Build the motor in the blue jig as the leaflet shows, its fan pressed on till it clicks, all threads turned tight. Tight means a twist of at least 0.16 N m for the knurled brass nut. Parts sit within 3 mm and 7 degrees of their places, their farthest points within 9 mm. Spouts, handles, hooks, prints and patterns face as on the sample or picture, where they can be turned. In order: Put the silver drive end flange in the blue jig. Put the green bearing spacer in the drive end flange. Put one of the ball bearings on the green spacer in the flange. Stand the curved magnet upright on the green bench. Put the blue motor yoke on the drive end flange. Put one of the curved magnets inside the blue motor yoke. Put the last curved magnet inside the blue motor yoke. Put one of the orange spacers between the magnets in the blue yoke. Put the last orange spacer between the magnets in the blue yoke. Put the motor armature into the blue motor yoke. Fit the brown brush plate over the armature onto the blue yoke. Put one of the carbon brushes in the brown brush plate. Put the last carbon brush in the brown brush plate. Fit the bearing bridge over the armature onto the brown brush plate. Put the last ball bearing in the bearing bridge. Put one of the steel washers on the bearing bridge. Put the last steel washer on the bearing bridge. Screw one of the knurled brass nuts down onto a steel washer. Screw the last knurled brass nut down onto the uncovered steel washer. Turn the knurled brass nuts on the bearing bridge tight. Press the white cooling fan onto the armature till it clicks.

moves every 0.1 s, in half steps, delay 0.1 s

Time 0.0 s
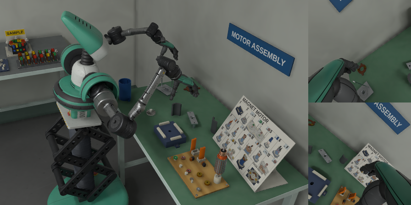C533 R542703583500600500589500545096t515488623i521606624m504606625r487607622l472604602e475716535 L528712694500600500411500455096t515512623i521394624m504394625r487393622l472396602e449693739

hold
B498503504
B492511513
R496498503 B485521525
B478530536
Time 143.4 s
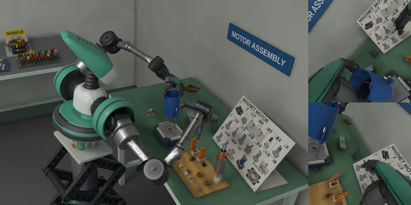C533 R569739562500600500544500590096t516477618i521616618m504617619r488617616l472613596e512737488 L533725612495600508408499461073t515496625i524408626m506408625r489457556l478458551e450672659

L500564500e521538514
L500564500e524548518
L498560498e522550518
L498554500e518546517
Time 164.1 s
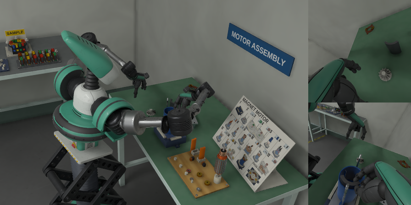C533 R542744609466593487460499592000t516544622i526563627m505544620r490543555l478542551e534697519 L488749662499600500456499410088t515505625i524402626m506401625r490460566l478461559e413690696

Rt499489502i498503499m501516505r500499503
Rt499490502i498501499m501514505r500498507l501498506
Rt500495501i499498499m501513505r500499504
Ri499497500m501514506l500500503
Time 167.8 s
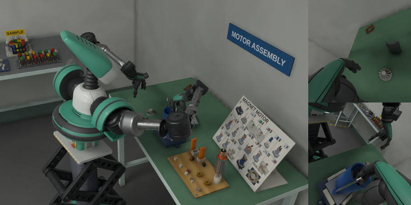C533 R541746606500600500424500565019t515529624i524563625m506563625r490540566l479539559e533699514 L487749662499600500456500410088t515505625i524402626m506401625r490460566l478461559e413689696

Rm500502501
Rt500498500i499505501m500504501
R504504497i499506501m500505501
R504494499i500507501m500505501
R502484500i500505501m500504501
R498478500i501501500m500501500
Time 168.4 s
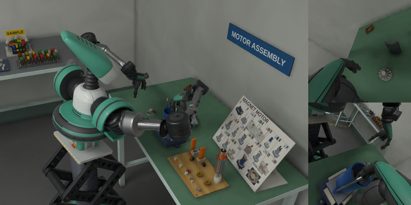C533 R542745606500600500424501565025t515527624i523568625m506567625r490540566l479539559e533699514 L488749662499600500456499410088t515505625i524402626m506401625r490460566l478461559e414689696

R498484500i500498500m500499500
Ri500497500m500498500
R500498500
hold
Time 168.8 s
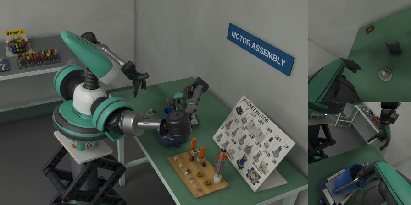C533 R541742606501600499424501565025t515527624i523568626m506568626r490540566l479539559e533698515 L488749662499600500456500410088t515505625i524402626m506401625r490460566l478461559e413689696

R500498500
R500488500
R502480500500502500500
R512484500500514500500
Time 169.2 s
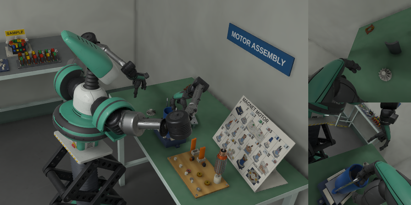C533 R542742606501600499424501565024t515527624i523567626m506567626r490540566l479539559e533697515 L488749662499600500456499410088t515505625i524402626m506401625r490460566l478461559e413689696

R524492497500528500500
R530500496500534500500
R532506496500536500500
R532508498500536500500
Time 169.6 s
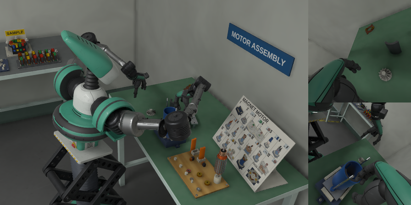C533 R546739605501600499436501577024t515527624i523567626m506567626r490540566l479539559e532697512 L488749662499600500456499410088t515505625i524402626m506401625r490460566l478461559e413689696

R530506498500536500500
R528508499500536500500
R528510497502538500500
R524514497502536500500
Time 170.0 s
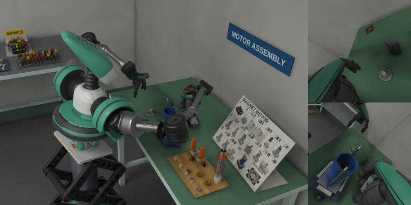C533 R553741605500600499459501591024t515527624i523567626m506567626r490540566l479539559e530699508 L488749662499600500456499410088t515505625i524402626m506401625r490460566l478461559e413689696

R520516498500536500500
R514518499500536498500
R510522500500536498500
R506520499500528500500
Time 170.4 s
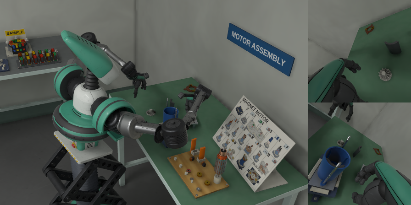C533 R557745604500600500485501599024t515527624i523567626m506567626r490540566l479539559e528701505 L488749662499600500456499410088t515505625i524402626m506401625r490460566l478461559e413689696

R502516500500520500500
R500510500500512500500
hold
hold
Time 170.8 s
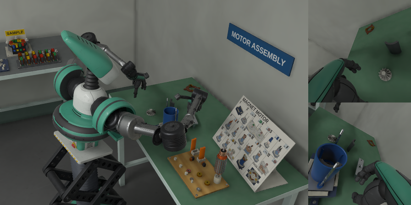C533 R558748604500600499502501600024t515527624i523567626m506567626r490540566l479539559e527702502 L488749662499600500456499410088t515505625i524402626m506401625r490460566l478461559e413689696

hold
B501503492
B503509479
B506515464
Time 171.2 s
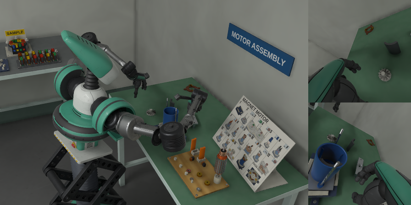C533 R558748602500600500503500600024t515527624i523567626m506567626r490540566l479539559e527702502 L489749662499600500454500411088t515505625i524402626m506401625r490460566l478461559e414689697

B509520451
B510524440
B512526432
B513528428
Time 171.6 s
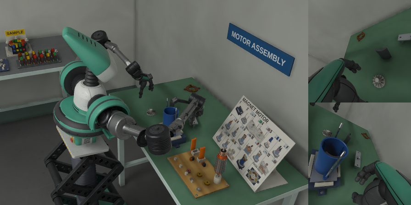C533 R558748591500600499519501598024t515527624i523567626m506567626r490540566l479539559e513702497 L499749661499600500441499419088t515505625i524402626m506401625r490460566l478461559e428689705

B513528427
B512527429
B511525435
B509522445
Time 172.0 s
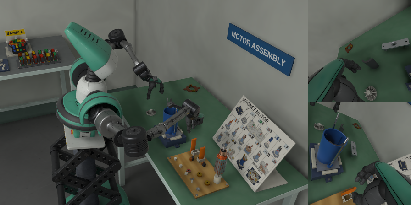C533 R555748575500600499539500592024t515527624i523567626m506567626r490540566l479539559e490703493 L512749656499600500425499434088t515505625i524402626m506401625r490460566l478461559e453689714

B507517457
B505512470
B502506485
hold
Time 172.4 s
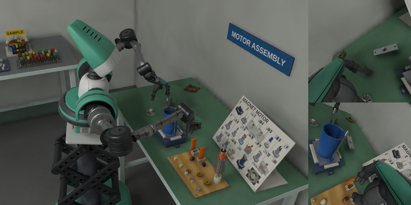C533 R552748567500600499550501587024t515527624i523567626m506567626r490540566l479539559e476703492 L518749652499600500418499443088t515505625i524402626m506401625r490460566l478461559e469689717

hold
hold
hold
hold
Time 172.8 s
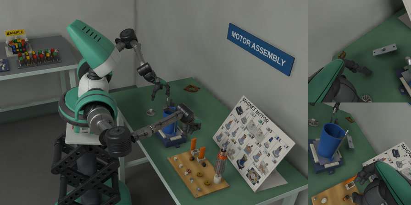C533 R551748566500600499550500587024t515527624i523567626m506567626r490540566l479539559e475702492 L518749651499600500418500443088t515505625i524402626m506401625r490460566l478461559e469689717

L505504507t500497500i500503500m500504500
L513508516t500492500i500509500m500510500
L528516529t500490500i500511500m500512500
L541524541t499490500i500510500m500512500
